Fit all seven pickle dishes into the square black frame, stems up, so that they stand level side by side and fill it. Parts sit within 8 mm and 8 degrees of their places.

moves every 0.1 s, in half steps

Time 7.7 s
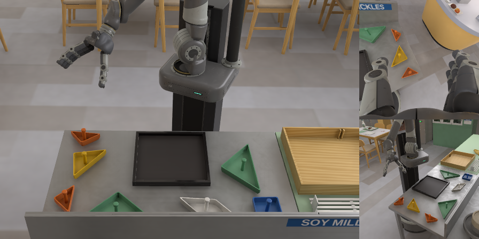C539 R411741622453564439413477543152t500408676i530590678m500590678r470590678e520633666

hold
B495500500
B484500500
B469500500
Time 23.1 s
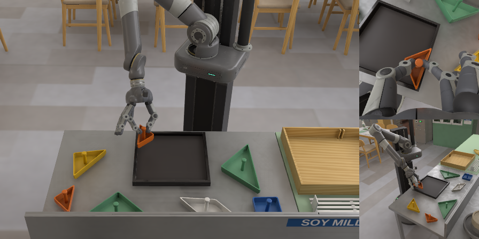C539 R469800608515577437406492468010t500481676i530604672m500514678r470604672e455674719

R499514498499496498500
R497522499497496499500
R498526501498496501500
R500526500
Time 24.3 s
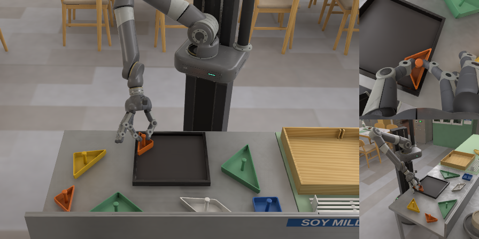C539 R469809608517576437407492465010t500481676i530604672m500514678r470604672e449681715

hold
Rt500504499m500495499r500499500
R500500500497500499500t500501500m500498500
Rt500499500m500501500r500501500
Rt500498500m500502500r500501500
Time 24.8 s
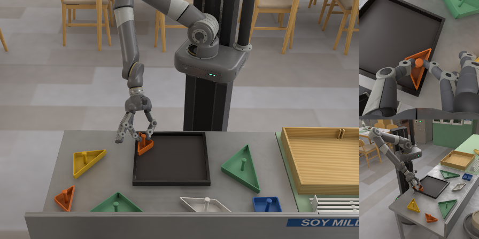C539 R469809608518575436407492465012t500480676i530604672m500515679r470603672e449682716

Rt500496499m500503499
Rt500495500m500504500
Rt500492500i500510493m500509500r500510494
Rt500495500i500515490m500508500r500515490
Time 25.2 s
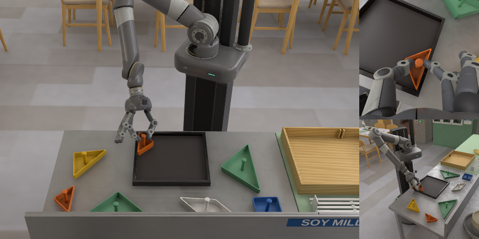C539 R469809608518575436407492465021t500475676i530605671m500520679r470606671e449682716

R501494502t500496500i500516489r500513490
R501480502503500501500t500493500i500512491m500508500r500509493
R499464498i500507494r500508493
R500448494502502499500
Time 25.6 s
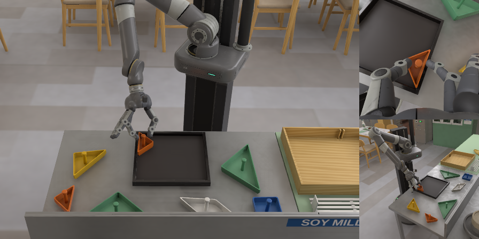C539 R469805608517576437407492465037t500468676i530622660m500529679r470621660e451680718

R499442483500508500500i500503497
R496450460500516500500r500502498
R495462441500522500500i500504496
R493480438499522498500e550428386
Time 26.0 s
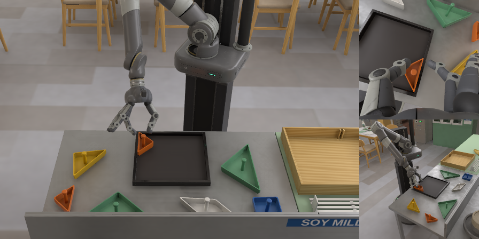C539 R468794600510576436403492475042t500466676i530622660m500531679r470624657e459666709

R491492443497522499500e547448389
R490496446498522501500e542462400
R489496444499522503500e542472409
R491498437499524503500e542480409
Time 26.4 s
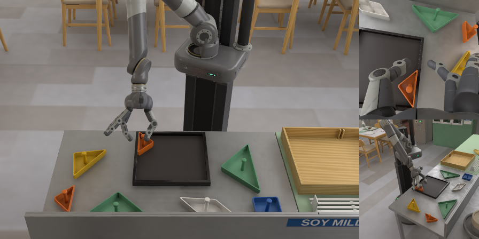C539 R466793587500575434401493492042t500466676i530622660m500531679r470624657e468658687

R491500432498528501500e542488409
R489500427500530500500e543494410
R487500423501530502500e546498409
R490500420499532503500e549504410
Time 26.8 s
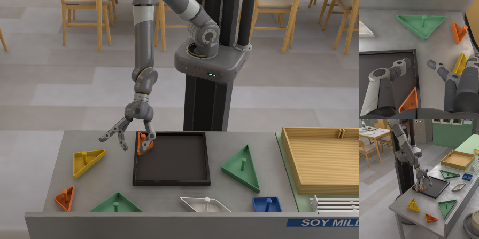C539 R463793573488575435401493511042t500466676i530622660m500531679r470624657e476657668

R489502418499532503500e548510413
R489504418501532502500e547516415
R490506420501532502500e545522420
R491510421501532502500e548526419
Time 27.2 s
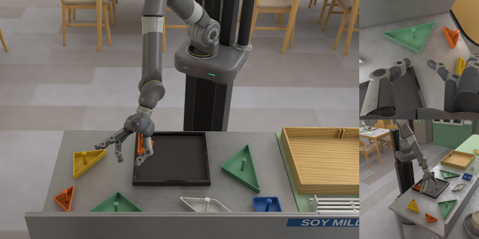C539 R460793553470575440407493537042t500466676i530622660m500531679r470624657e485660650

R489512422499532503500e558530417
R490514424499530503500
R490516426501528502500
R490514426499528503500
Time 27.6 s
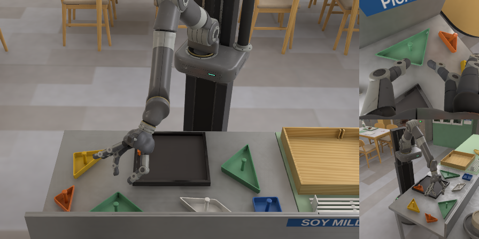C539 R456796536457574448418492557042t500466676i530622660m500531679r470624657e498667632

R492516423499530503500e530558437
R488518420499530503500e508570442
R487518434500526500500
R496514458500516500500
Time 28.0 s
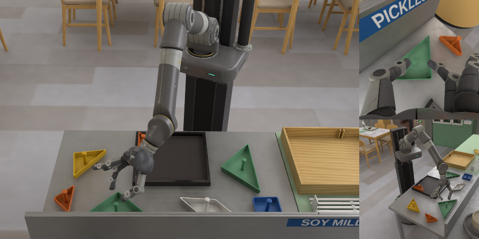C539 R454799520446574459433492574042t500466676i530622660m500531679r470624657e502681620

R499506481498508501500
hold
R498502501500500500500
hold
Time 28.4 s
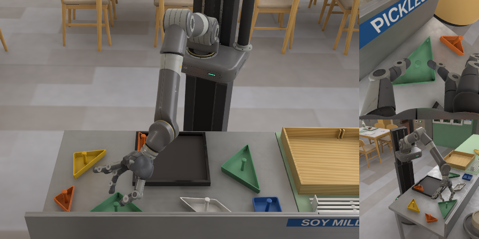C539 R454800518445573461436492576042t500466676i530622660m500531679r470624657e502684618

hold
R497508499t500505500i500503497m500494500
R495518498
R494530496t500505500m500494500
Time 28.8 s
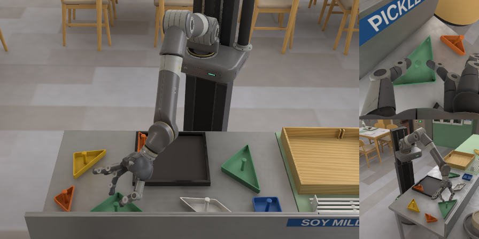C539 R453802518445573461436492576035t500469676i530621660m500528679r470624657e502685618

R494538496t500505500m500494499
R497538497t500505500m500494499
R497532497t500505500m500494500
R497522499t500505500m500495500
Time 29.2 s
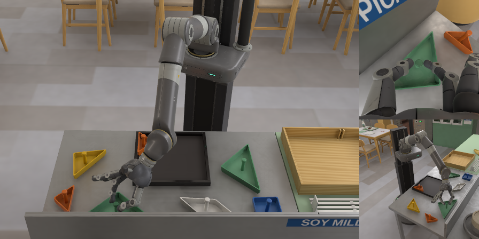C539 R452810517445573461435492576023t500474676i530621660m500521678r470624657e502691615

R500516500t500505500m500495500
Rt500505500m500495500
Rt500505500m500495500
Rt500505500m500498500
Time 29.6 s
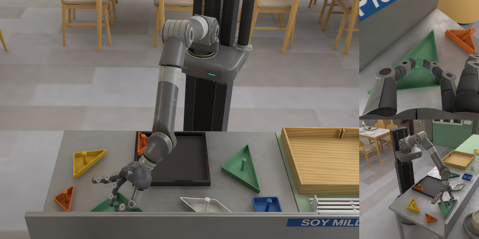C539 R452812517445573460435492576013t500480676i530621660m500516679r470624657e502693614

Rt500501500m500497499
Rt500503498i500501499m500493497r500496504
Ri500498502r500493506
Rt500505498i500496503m500492497r500493506
Ri500496503r500492506
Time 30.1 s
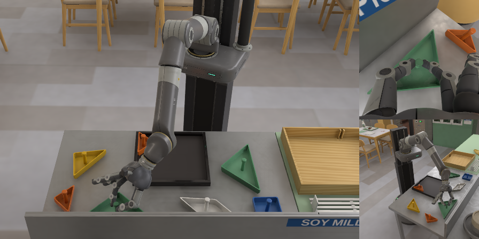C539 R452812517445573460435492576011t500480676i530617664m500515678r470618662e502693614

Ri500496503r500492506
Ri500495504r500492506
Ri500494504r500492505
Ri500497502
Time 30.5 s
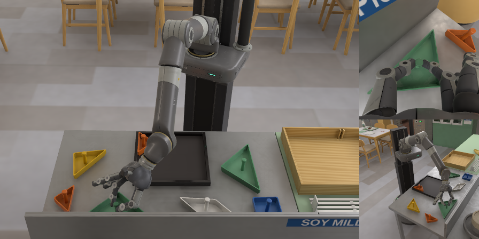C539 R452812517445573460435492576011t500481676i530611668m500515678r470608669e502693614

Rr500496502
Ri500497501r500496502
hold
Ri500496502r500497502
R501488502i500495503
R502474504500498500500
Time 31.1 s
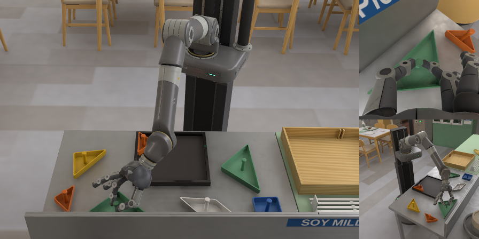C539 R452810517445573460435492576011t500481676i530605671m500515678r470603672e502692614

R513460514500492500500
R529448533500482500500
R542450548500474500500
R545468555500470500500
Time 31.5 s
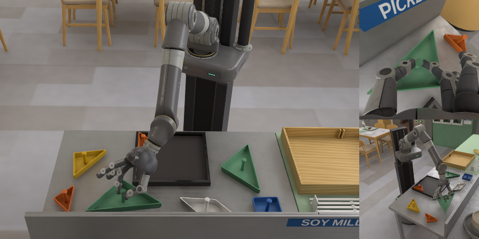C539 R458801523450573453426492567011t500481676i530603672m500515678r470603672e504678621

R543488556502470499500e488448544
R546494557502468499500e458458550
R549496560500466500500
R552498563499464498500
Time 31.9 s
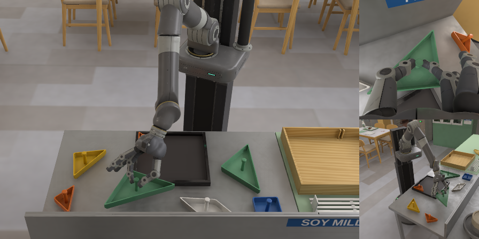C539 R470799537464573442411491544011t500481676i530603672m500515678r470603672e498668632

R559500568499460498500
R565500577499454498500
R568498580499452498500
R570498579499452498500
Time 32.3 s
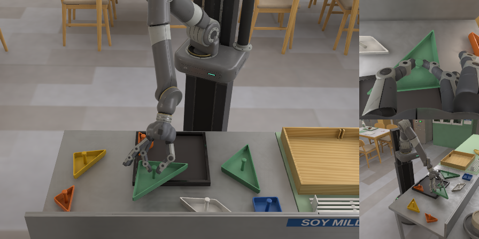C539 R486799554486573433401492511011t500481676i530603672m500515678r470603672e484663646

R571500576499452498500
R569500577501452497500
R568500578501452497500
R567498576499452498500
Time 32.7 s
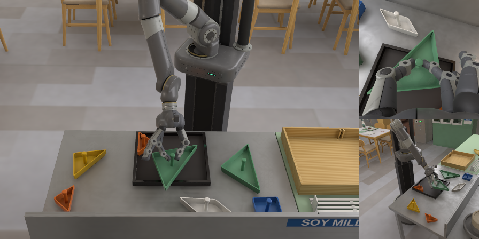C539 R502799571510574433403492476011t500481676i530603672m500515678r470603673e473663660

R569498575499452498500
R569500575499452498500
R564500571499454498500
R556498561499460498500
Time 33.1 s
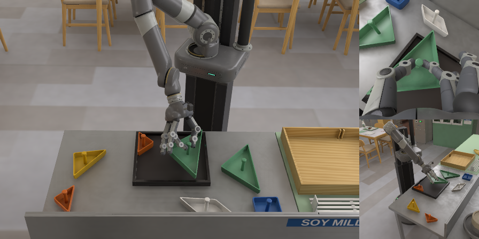C539 R516799586530574440415492447011t500481676i530603672m500515678r470603673e463666673

R539498542499472498500
R522500521499484498500
R508500508
R503500501501498497500
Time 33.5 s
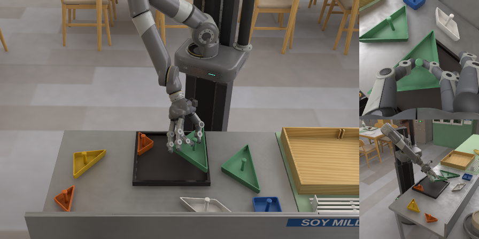C539 R522799592539573444424492436011t500481676i530603672m500515678r470603673e458669678

hold
R499498498
hold
R497506499
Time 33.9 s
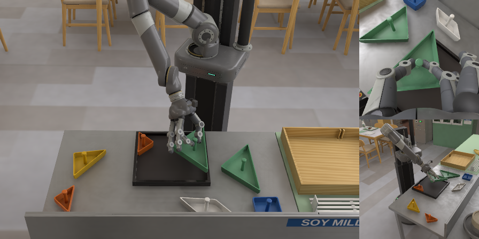C539 R522799592540573445424492436011t500481676i530603672m500515678r470603673e458670678

R499514498502498499500
R499520498
R499524498
R500528500
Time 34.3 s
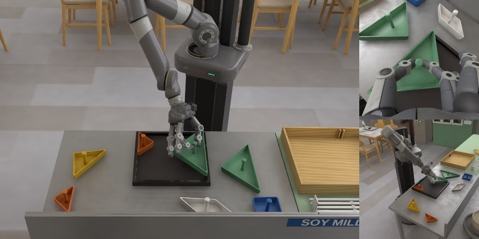C539 R522804592540573446425493435011t500481676i530603672m500515678r470603673e456674675

R500526500
R500520500
R498516501
R500510500
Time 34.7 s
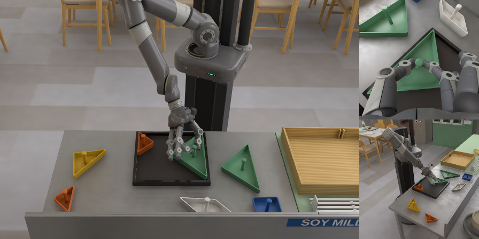C539 R521809592540573445424493435011t500481676i530603672m500515678r470603673e454678671

R500504500
hold
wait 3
R501500502
hold
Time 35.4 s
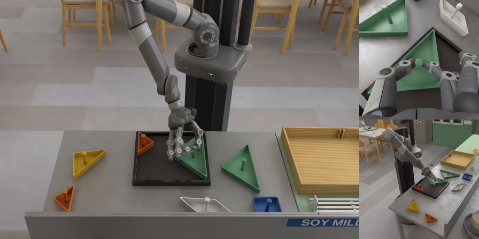C539 R522809592540574446424493435011t500481676i530603672m500515678r470603673e454678671

R500500500
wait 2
R500500500499500498500t500504499m500495499
R500502500t500501500m500498500
R498502501499500498500t500499500m500501500
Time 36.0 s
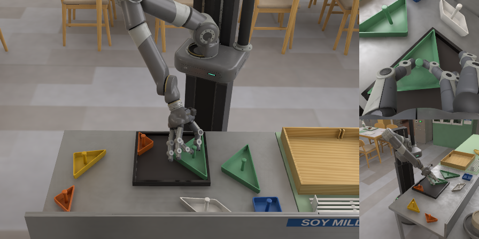C539 R521810592541573445424493435011t500481676i530603672m500515678r470603673e453679671

Rt500498500m500502500
Rt500496500m500503500
Rt500495500m500504500
Rt500493500i500510494m500508500r500510494
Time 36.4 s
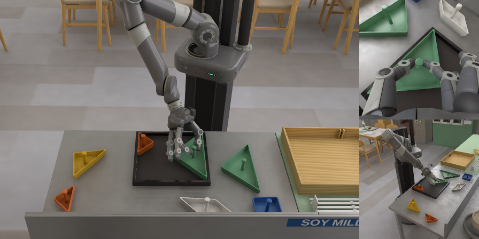C539 R521810592541573445424494435017t500478676i530603672m500518678r470603673e452680672

Rt500495500i500515490r500516490
R502494499t500496500i500516489m500507500r500516489
R502482499501500502500t500492500i500512491m500509500r500512491
R502468499i500508494r500507494
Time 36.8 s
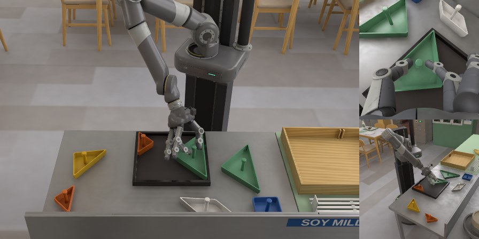C539 R521808592541573445424494435032t500471676i530620661m500527678r470620662e454678672

R502454499501500502500t500495500r500505496
R510448493503504501500i500502498
R531448480503510503500
R549460471504516505500i500502498r500501499
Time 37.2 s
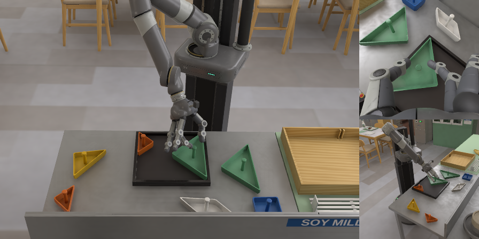C539 R524797590538575445422494438041t500467676i530622659m500532678r470623658e463666674

R555476466504520505500i500504497e602438433
R556488468506522504500e598456433
R555494470506522504500i500502498e595466438
R558498473505522507500e593476441
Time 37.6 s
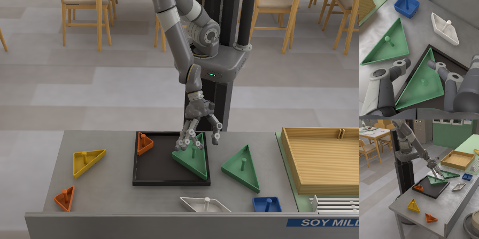C539 R536794582526578443413494451042t500467676i530625657m500532678r470623658e485655659

R560502477507524506500e588484446
R559504481507524506500e582490452
R559506486507524506500e576498455
R559510490509524505500e571502457
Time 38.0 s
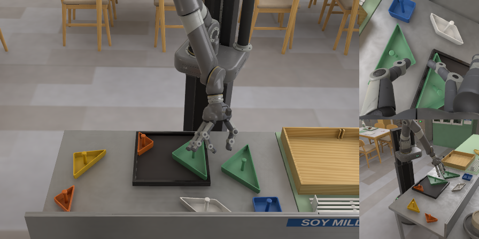C539 R550795578513582444406492467042t500467676i530625657m500532678r470623658e502653648

R560510492508526503500e576504459
R564510497508528503500e585504464
R566512503510528504500e584506469
R565512510510528502500
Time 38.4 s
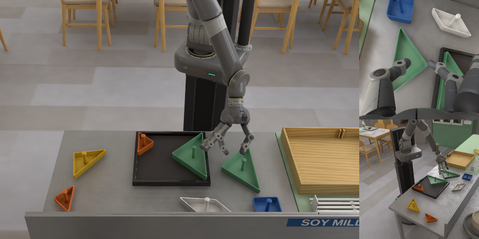C539 R563797577500586448401491486042t500467676i530625657m500532678r470623658e519654640

R559512512510526502500
R541510511507520501500
R523506508504510500500
R506504504
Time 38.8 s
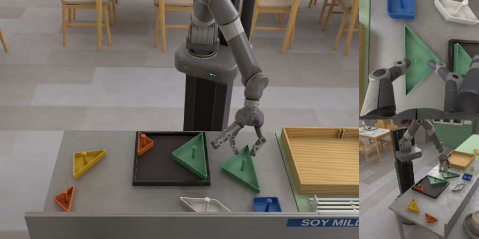C539 R573800579492588453400491500042t500467676i530625657m500532678r470623658e529656636

R501500502
R500500500500500500500
hold
hold
